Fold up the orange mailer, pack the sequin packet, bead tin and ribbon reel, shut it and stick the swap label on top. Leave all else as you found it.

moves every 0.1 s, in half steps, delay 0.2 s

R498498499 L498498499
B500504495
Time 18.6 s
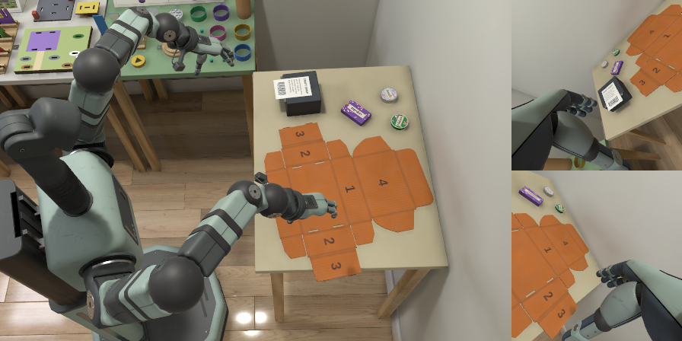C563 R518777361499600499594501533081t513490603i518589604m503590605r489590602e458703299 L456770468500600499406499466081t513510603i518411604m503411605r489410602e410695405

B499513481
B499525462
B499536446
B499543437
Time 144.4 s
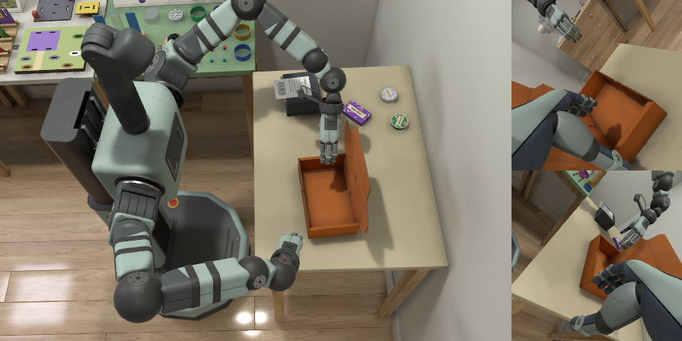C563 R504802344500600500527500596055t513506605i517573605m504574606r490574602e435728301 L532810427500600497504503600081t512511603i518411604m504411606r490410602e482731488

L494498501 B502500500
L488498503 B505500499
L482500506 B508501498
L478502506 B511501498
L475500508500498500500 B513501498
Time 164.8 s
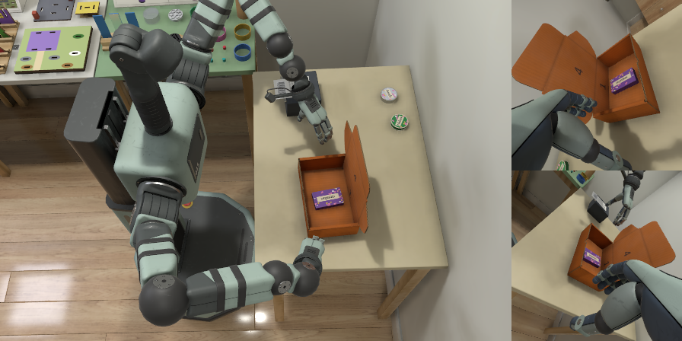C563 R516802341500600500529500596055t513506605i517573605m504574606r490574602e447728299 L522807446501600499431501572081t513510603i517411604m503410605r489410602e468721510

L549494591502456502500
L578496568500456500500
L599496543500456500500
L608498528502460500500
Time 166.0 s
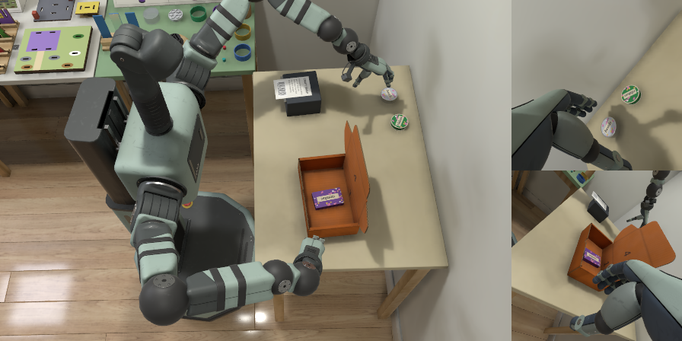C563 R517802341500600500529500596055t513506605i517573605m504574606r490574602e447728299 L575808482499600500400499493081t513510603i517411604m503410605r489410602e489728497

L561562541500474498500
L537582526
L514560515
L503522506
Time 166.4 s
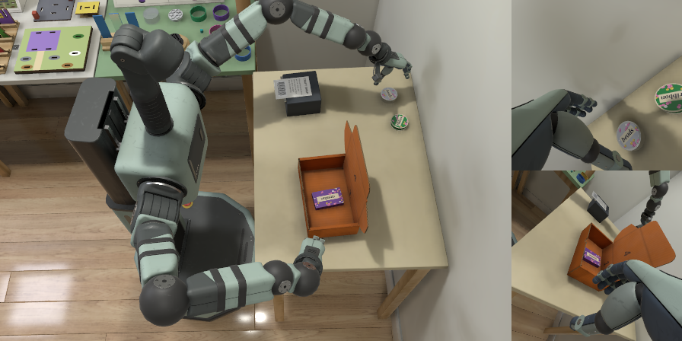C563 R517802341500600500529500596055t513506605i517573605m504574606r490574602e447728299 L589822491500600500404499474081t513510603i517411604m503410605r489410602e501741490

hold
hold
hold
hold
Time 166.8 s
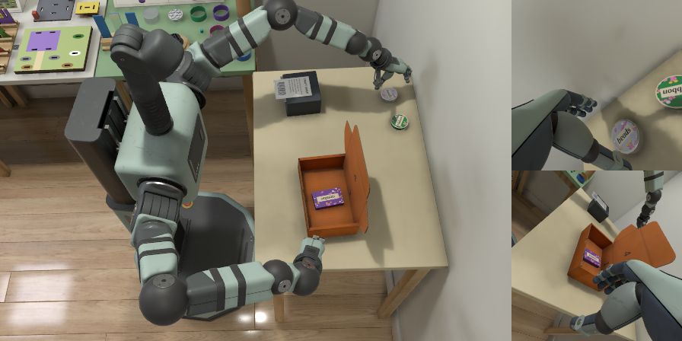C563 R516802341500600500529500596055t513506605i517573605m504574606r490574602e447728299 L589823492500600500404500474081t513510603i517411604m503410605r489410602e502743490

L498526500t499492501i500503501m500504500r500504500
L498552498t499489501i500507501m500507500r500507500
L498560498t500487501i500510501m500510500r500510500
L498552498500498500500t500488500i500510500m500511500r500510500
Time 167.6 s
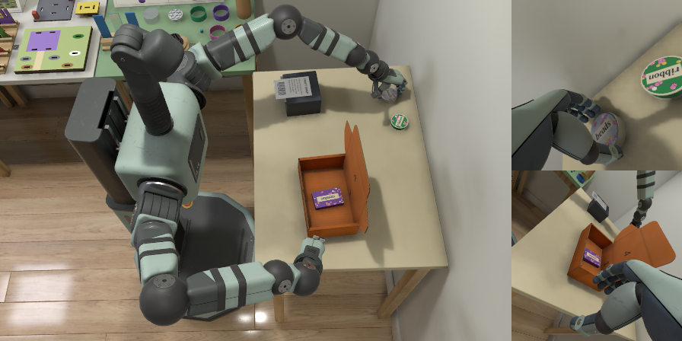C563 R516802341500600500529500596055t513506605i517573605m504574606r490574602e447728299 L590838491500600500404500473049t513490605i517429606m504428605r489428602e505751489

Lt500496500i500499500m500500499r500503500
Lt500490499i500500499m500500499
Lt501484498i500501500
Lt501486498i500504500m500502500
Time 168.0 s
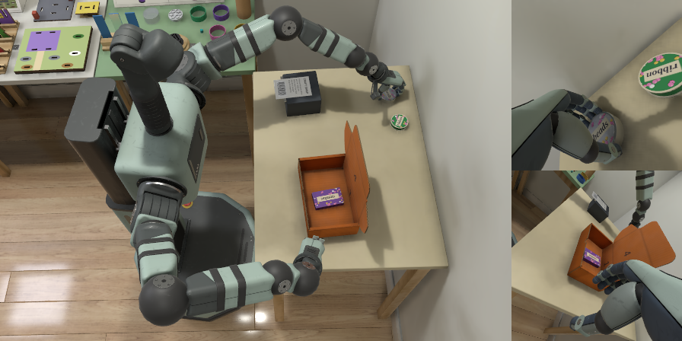C563 R516802341500600500529500596055t513506605i517573605m504574606r490574602e447728299 L589838491500600500404500473049t513490605i517430606m503428605r489434602e505751489

Li500506500m500505500r500503500
Lt500489499
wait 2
L498482500
L498460500e494484505
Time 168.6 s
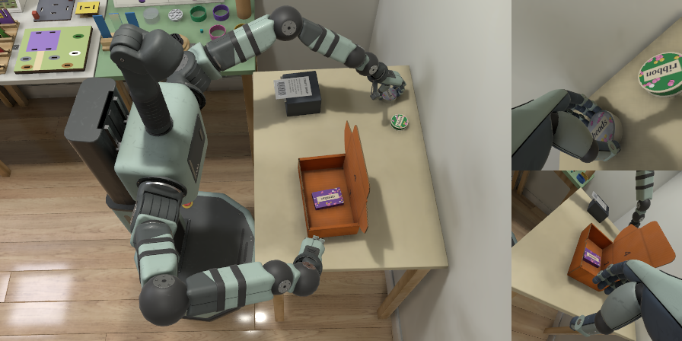C563 R516802341500600500529500596055t513506605i517573605m504574606r490574602e447728299 L589838491500600500404500473047t513488605i518429605m503428605r489433602e505751489

L500430500
L496408500
L485394494
L470400483500502500500
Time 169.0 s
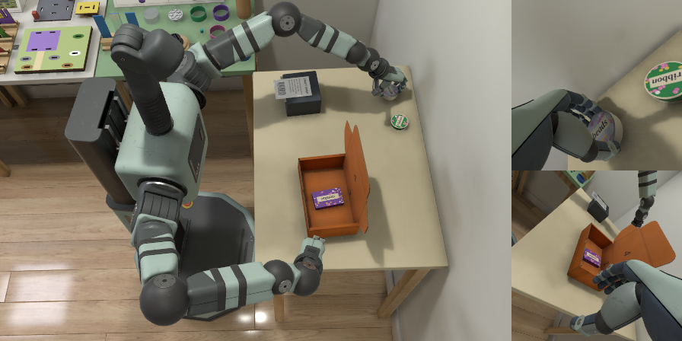C563 R517802341500600500529500596055t513506605i517573605m504574606r490574602e447728299 L590828491500600500404500473047t513488605i518429605m503428605r489433602e502744490

L444422466500508500500
L422450454500514500500
L407472446500516500500
L405484442500514502500
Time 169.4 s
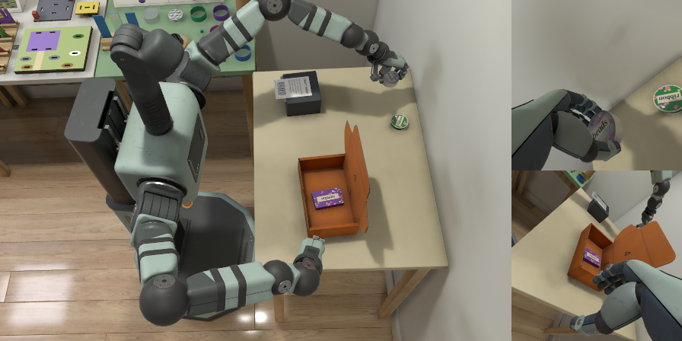C563 R516802341500600500529500596055t513506605i517573605m504574606r490574602e447728299 L579810485500600500402500478047t513488605i518429605m503428605r489433602e493730494

L401490441500514502500t499488498r501502499
L401492445500516500500e456474523
L398498453500516500500e455482529
L393502462500516502500
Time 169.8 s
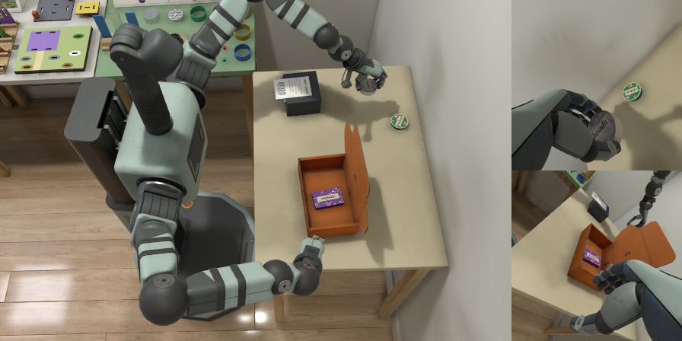C563 R516802341500600500529500596055t513506605i517573605m504574606r490574602e447728299 L559807473501600500401501489047t513488605i518429605m503428605r489433602e482722499

L391506466500514502500
L395508462500516502500
L415510439500516500500
L440510416500518500500
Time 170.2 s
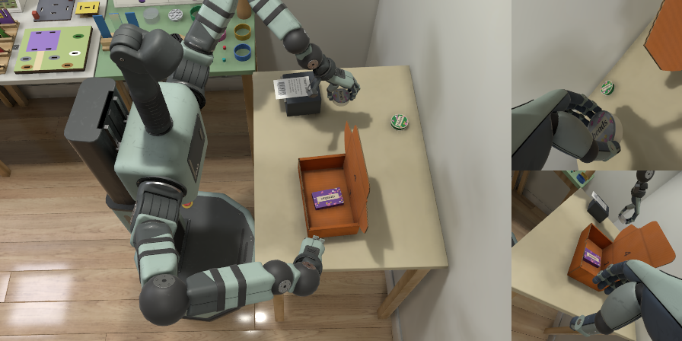C563 R516802341500600500529500596055t513506605i517573605m504574606r490574602e447728299 L540808466500600501400500498047t513488604i518429605m503428605r490433602e473718503

L468508399500516502500
L487506387498516502500
L497504386498514502500
L497504388498516500500e540496409
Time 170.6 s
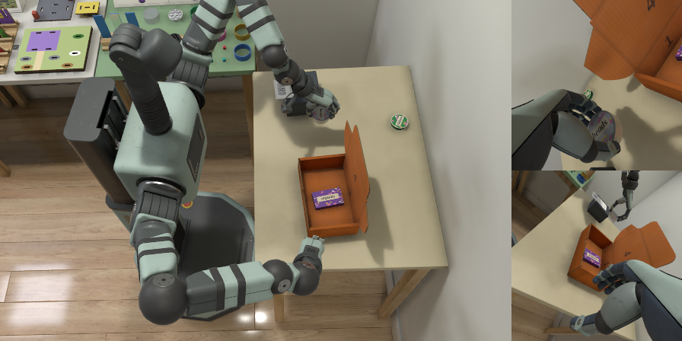C563 R516802341500600500529500596055t513506605i517573605m504574606r490574602e447728299 L530810448500600501401500510047t513488604i518429605m503428605r490433602e478713489

L500506389500516500500e538504411
L502516395500516500500
L505546419498512500500
L508576445
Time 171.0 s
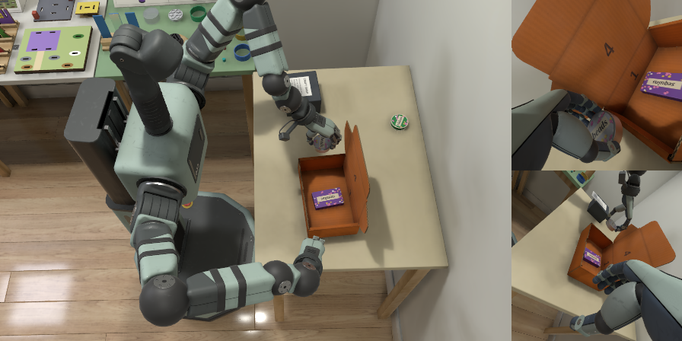C563 R516802341500600500529500596055t513506605i517573605m504574606r490574602e447728299 L530812422500600501403500522047t513488604i518429605m503428605r490433602e486713470

L509588475
L509582493
L506562503
L502548504
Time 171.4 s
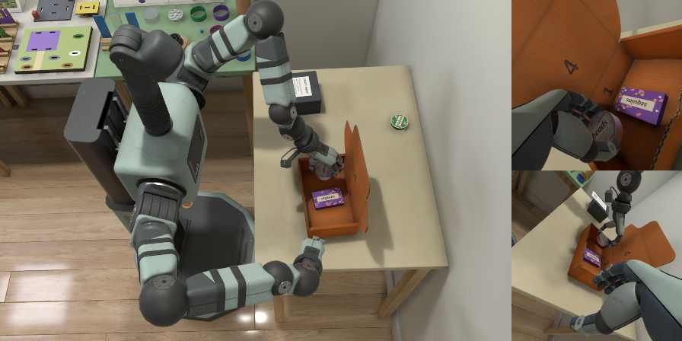C563 R517802341500600500529500596055t513506605i517573605m504574606r490574602e447728299 L532826414500600500403499525047t513488604i518429605m503428605r490433602e496724459

L502534504
L500524504
L500512502
hold
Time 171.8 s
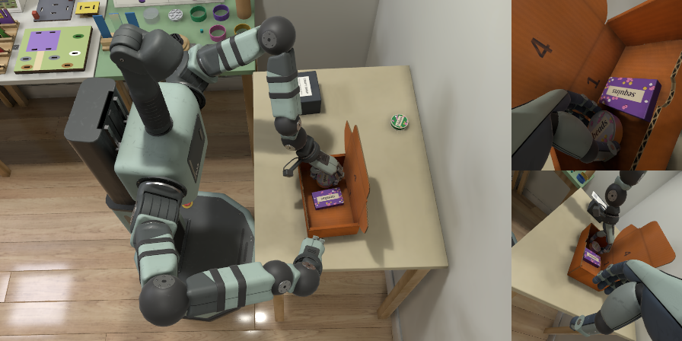C563 R516802341500600500529500596055t513506605i517573605m504574606r490574602e447728299 L533836414500600500403500525047t513488604i518429605m503428605r490433602e500730456

hold
hold
Lt499491499i499504500m501503500r500502500
Lt500497500i500501500m500501500r500501500
Lt500501500i500499500m500499500r500499500
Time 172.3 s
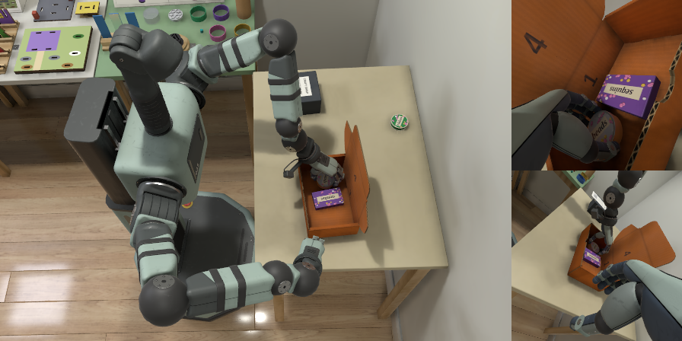C563 R516802341500600500529500596055t513506605i517573605m504574606r490574602e447728299 L534837414500600500403500525051t513490604i518428605m503426605r489432602e501730456

hold
Li500499500m500499500r500498500
Lt500501500i500499500m500499500
Lt500503500i500497500m500497500r500497500
Lt500509500i500493500m500493500r500491500
Lt500512500i500490500m500491500r500488500
Lt500513500i500489500m500489500r500487500
Lt500511499i500490499m500490500r500491500
Lt500509499i500493499r500493500
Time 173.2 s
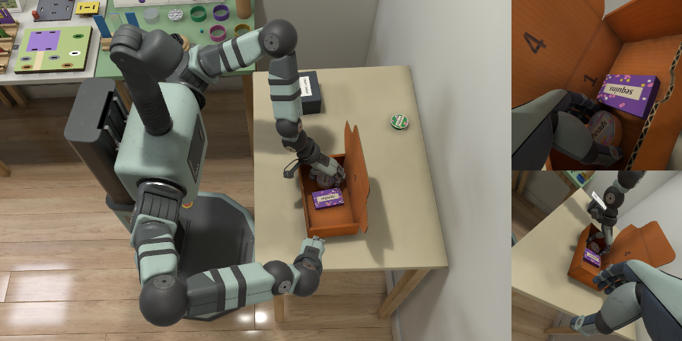C563 R516802341500600500529500596055t513506605i517573605m504574606r490574602e447728299 L534837414500600500403500525072t512502605i518418606m503417605r489420602e501730456

Lr500494500
Lr500495500
hold
hold
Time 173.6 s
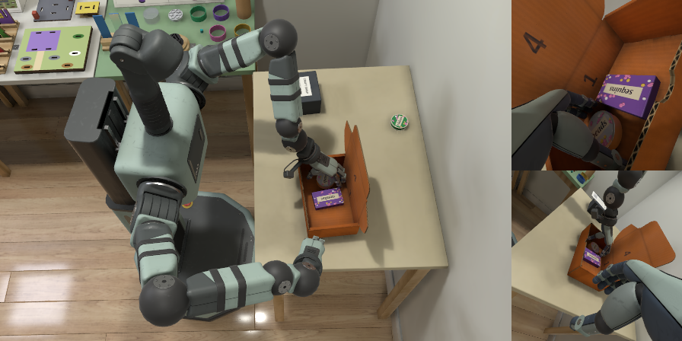C563 R516802341500600500529500596055t513506605i517573605m504574606r490574602e447728299 L534837414500600500403500525081t512510603i518412605m503411605r489412602e501730456

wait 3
L498498502
hold
L498496502
L498494502
L498480502
L498460500
L496432500
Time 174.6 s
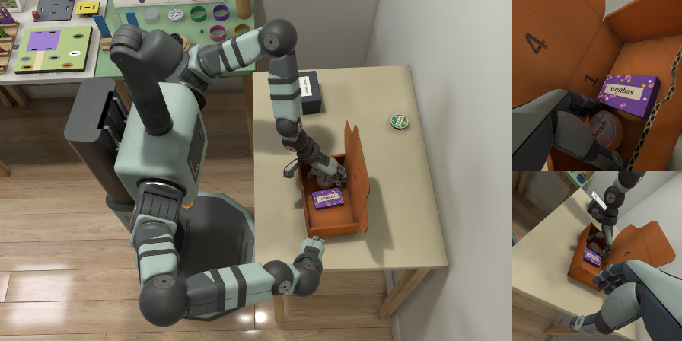C563 R516802341500600500529500596055t513506605i517573605m504574606r490574602e447728299 L534836414500600500403500525081t512511603i518412605m503411605r489410602e500729457

L496410504
L496400517e451444548
L494406533
L492436567500500498500
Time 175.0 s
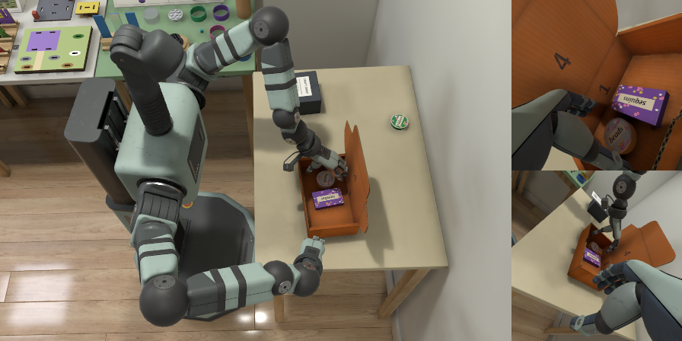C563 R516802341500600500529500596055t513506605i517573605m504574606r490574602e447728299 L533821415500600500403500525081t512511603i518413605m503411605r489410602e491718463

L487468598
L485490614500500496500
L487494618
L489496616500500498500
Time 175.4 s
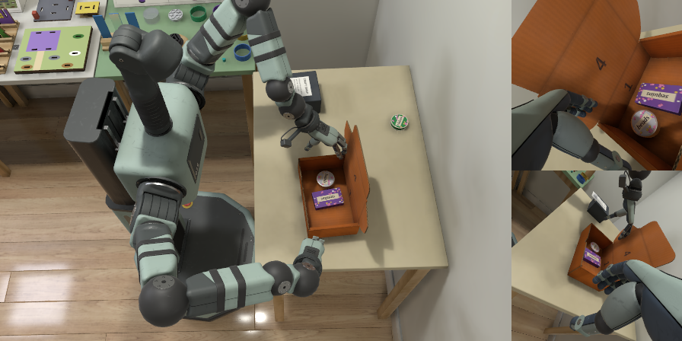C563 R516802341500600500529500596055t513506605i517573605m504574606r490574602e447728299 L531810429501600500403501525081t512511603i518413605m503411605r489410602e482714483

L495494613502500498500e445540623
L512494609502500496500e446552613
L534492603500500496500
L565490579
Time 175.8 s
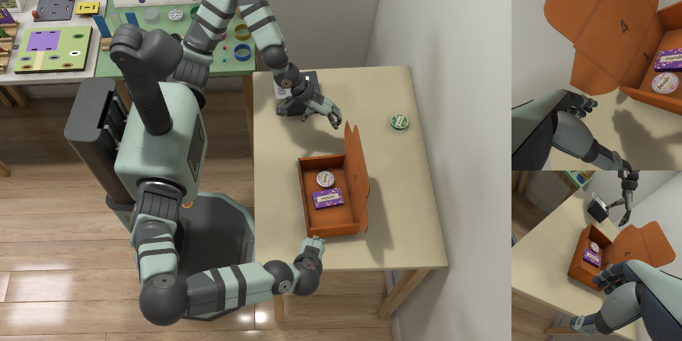C563 R516802341500600500529500596055t513506605i517573605m504574606r490574602e447728299 L531809455504600499403504525081t512511603i518413605m503411605r489410602e471721508

L590488552500500498500
L604490527502500496500
L610492512
L611496502500500496500
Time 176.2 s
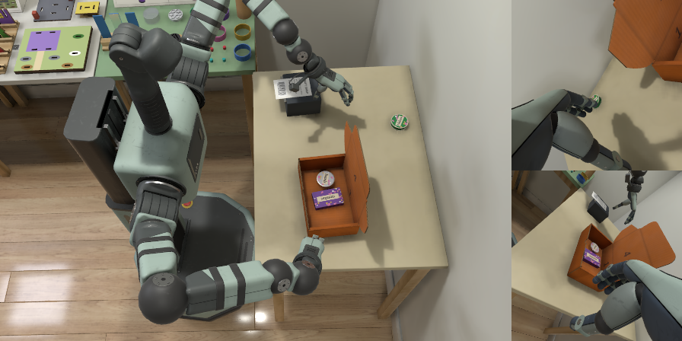C563 R516802342500600500529500596055t513506605i517573605m504574606r490574602e447728299 L545808467505600498403506525081t512511603i518413605m503411605r489410602e472727513

L608500496
L608504490498500496500
L609508488499500494500
L607518488499500494500
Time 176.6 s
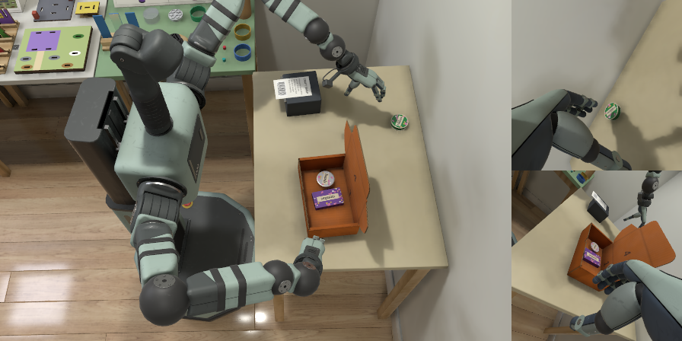C563 R517802341500600500529500596055t513506605i517573605m504574606r490574602e447728299 L568808468507600498404507525081t512511603i518413605m503411605r489410602e487730502

L597532489
L574562492
L544580495
L518560500
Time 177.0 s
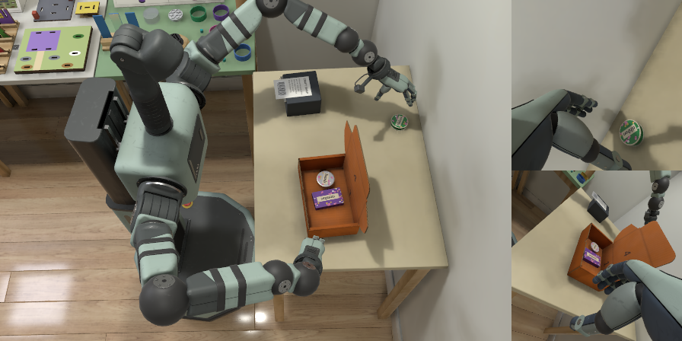C563 R517802341500600500529500596055t513506605i517573605m504574606r490574602e447728299 L590813465509600498404509526081t512511603i518413605m503411605r489410602e501740490

hold
hold
L496496500500500498500
hold
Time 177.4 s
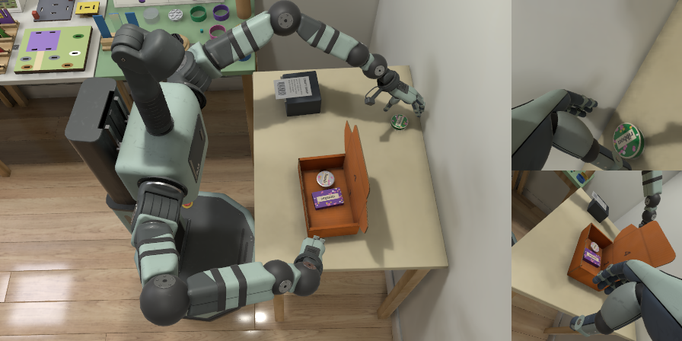C563 R516802341500600500529500596055t513506605i517573605m504574606r490574602e447728299 L594823465509600498404510525081t512511603i518413605m503411605r489410602e504746488

hold
L496526502t500494501i500502500m500502500r500502500
L494552503t500490501i500505500m500505500r500505500
L494560503t500488501i500508500m500508500r500509500
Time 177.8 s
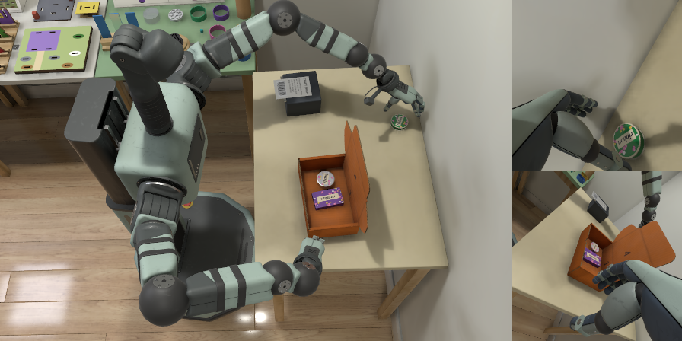C563 R516802341500600500529500596055t513506605i517573605m504574606r490574602e447728299 L594825465510599498404510525081t512510603i518413605m503411605r489410602e504747488

L498552500t500488500i500508499m500510500r500510500
L498540500t500489500m500511500r500511500
L496528500t500489500i500505499m500511500r500511500e506528501
L496514500t500489500i500507500m500512500r500511500
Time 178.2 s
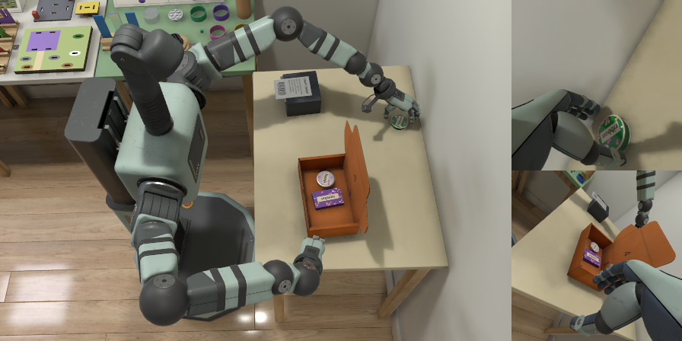C563 R517802341500600500529500596055t513506605i517573605m504574606r490574602e447728299 L594835465510600498404510525062t513497604i518424606m503420605r489420602e506753488

Lt500493500i500510500m500512500r500511500
Lt500499500i500511500m500499500r500511500
Li500499500m500500499r500503500
Lt500493499i500499500m500500499
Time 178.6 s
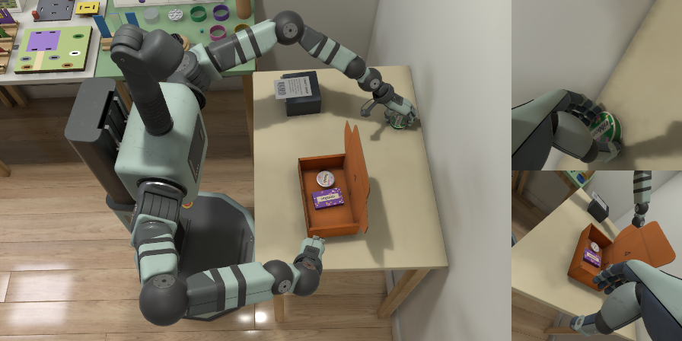C563 R516802341500600500529500596055t513506605i517573605m504574606r490574602e447728299 L594838465510599498404510525047t513491605i518432605m503430606r489435602e506755489

Lt500487499i500501500m500503500r500498500
L498498500t500486499i500505500m500504500
Lt500488499r501502500
Li500507499m501506499
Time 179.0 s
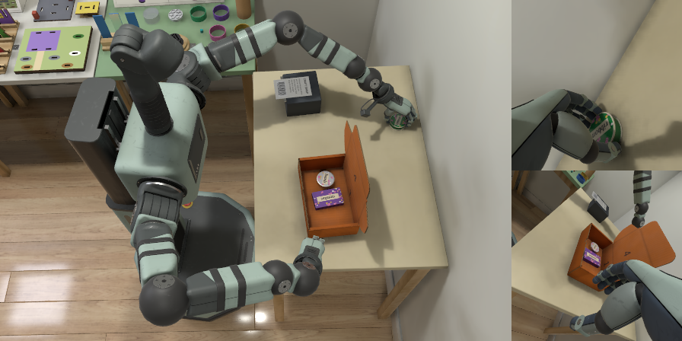C563 R516802341500600500529500596055t513506605i517573605m504574606r490574602e447728299 L593838465510599498404510525046t513488604i518430605m503428605r489434602e506755488

hold
L498496500
L498480500
L498458500
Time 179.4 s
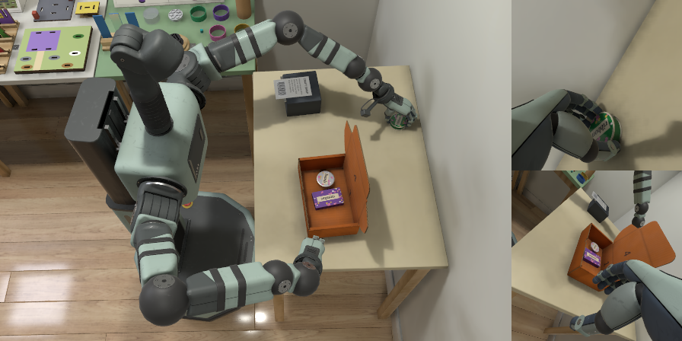C563 R516802341500600500529500596055t513506605i517573605m504574606r490574602e447728299 L594838465510599498404510525045t513488605i518431605m504429605r490434602e506755488

L498430502t500489499i499506500m500505500r500502500
L494408501m500506500
L480396502t500490498r500502500
L460400504t500490498m500507499
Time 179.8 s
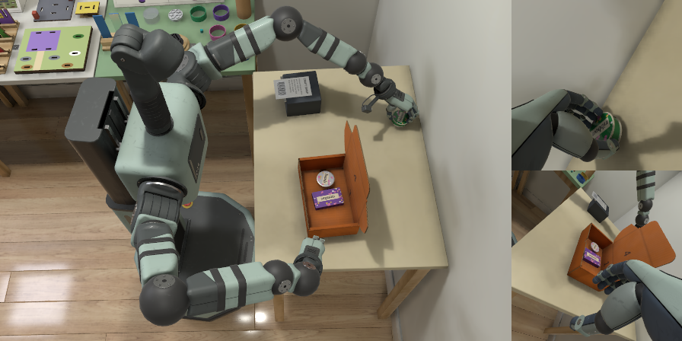C563 R517802341500600500529500596055t513506605i517573605m504574606r490574602e447728299 L594828465510599498404510525041t513485605i518433605m504430605r490436602e504747489

L431422510
L405454513i500506499r500502500
L389474515e429460566
L387486515e429476566
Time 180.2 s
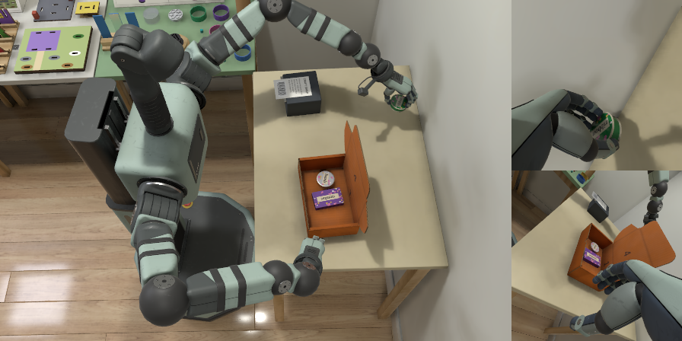C563 R516802341500600500529500596055t513506605i517573605m504574606r490574602e447728299 L581809466510599498404511525041t513485604i518433605m503430606r490438602e492733498

L385492511
L384496505
L383498495r500499500
L384502487
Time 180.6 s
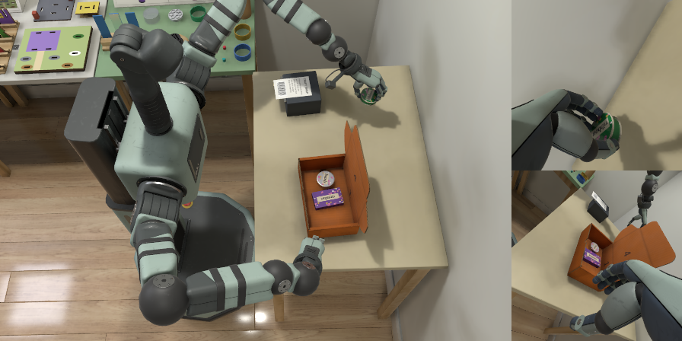C563 R516802342500600500529500596055t513506605i517573605m504574606r490574602e447728299 L560807468511599497404511525041t513485604i518434605m503430606r490439602e476729511

L390508470
L402510453
L431510423t500489498m500509498r500503499e525462453
L462508400e558448409
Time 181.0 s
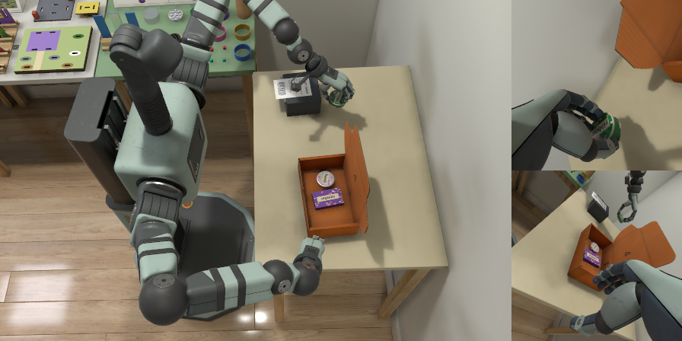C563 R516802342500600500529500596055t513506605i517573605m504574606r490574602e447728299 L535808462511599497404511525038t513484604i518437605m503430606r490438602e467726515

L483508385e572444375
L495506382e565454364
L499502381498500500500i500501500r500500501e553468361
L501500383e539480367
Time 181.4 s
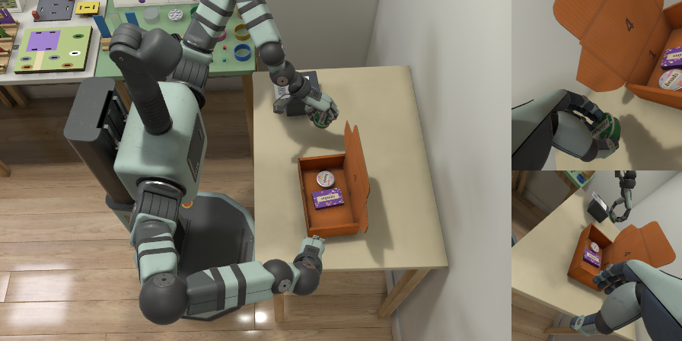C563 R517802341500600500529500596055t513506605i517573605m504574606r490574602e447728299 L530810444510599498404510525038t513484604i518438605m503430606r490440601e479716492

L501498385
L503500387t500493499i500505500m500503500r500501500
L505500385m500502500
L504500407t500507502i500500501m500501501r499500500
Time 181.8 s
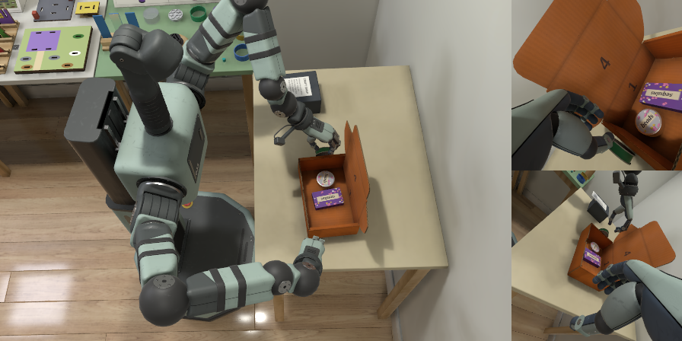C563 R516802341500600500529500596055t513506605i517573605m504574606r490574602e447728299 L531810420510599498404510525023t513474602i518439605m503438604r490440602e485712465

L499498454i500499501m500502501
L499498492r500499500
hold
hold
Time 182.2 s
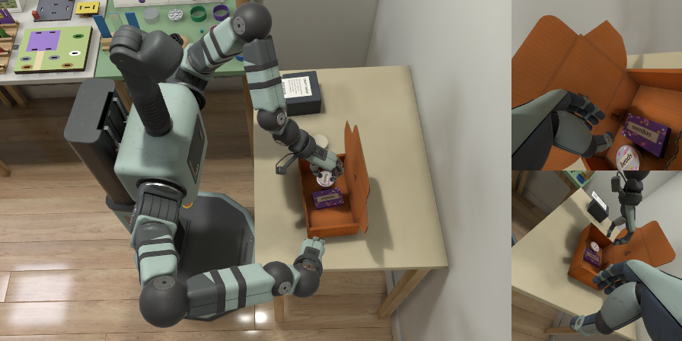C563 R516802341500600500529500596055t513506605i517573605m504574606r490574602e447728299 L532810404510599498404510525026t513478604i518441606m503440605r489441602e486714454

hold
L495498529500504502500
L493498559500508504500t500504500i500496500m500496500r500497500
L491498578500510504500t500508500i500493500m500493500r500493500
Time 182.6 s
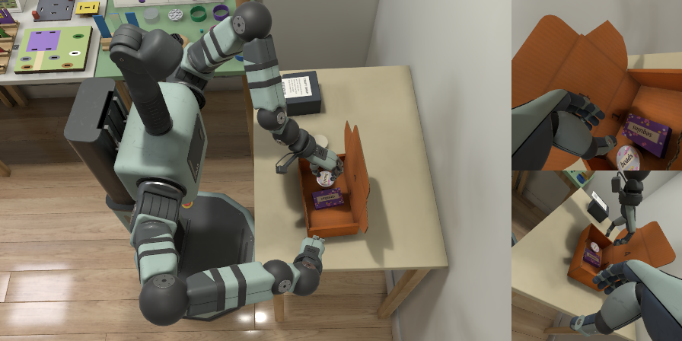C563 R516802341500600500529500596055t513506605i517573605m504574606r490574602e447728299 L532810405510599498404510525027t513480604i518441606m503441605r490440602e486713456

L491498580502510504500t500510500i500490500m500490500r500490500
L490498576502510504500t500512500i500489500m500489500r500489500
L490498574503512506500t500512500i500489500m500489500r500489500
L490498574503510506500t500512500i500489500m500489500r500489500
